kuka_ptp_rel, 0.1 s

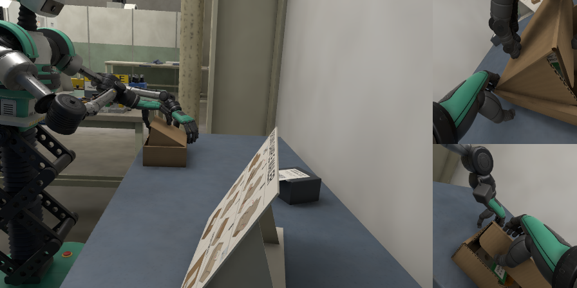R joints 58 26 -75 112 3 -72 66, 511 52 921, 38 9 -92, 88 27 39, 59, tips 15 9 124, 21 84 125, 4 82 125, -13 83 121, -27 85 109. L joints 56 37 -58 77 78 -42 -26, 613 114 844, 14 -14 -98, -64 74 -20, 55, tips 15 -12 124, 21 -82 125, 4 -82 125, -13 -82 122, -28 -85 110. Torso joints 269. Base. Camera 607 -1385 1232, 10 96 -26, 99 -8 6

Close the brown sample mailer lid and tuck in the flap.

R: PTP_REL {A1 0.67, A2 -0.96, A3 0.63, A4 -0.84, A5 4.18, A6 -1.82, A7 -1.82}
R: GRIP(45.6)
R: SET_index({index_x -0.1, index_y -1.1, index_z -0.1})
L: PTP_REL {A1 -0.01, A2 -0.02, A3 0.03, A4 -0.11, A5 0.11, A6 0.00, A7 -0.14}
L: GRIP(54.0)
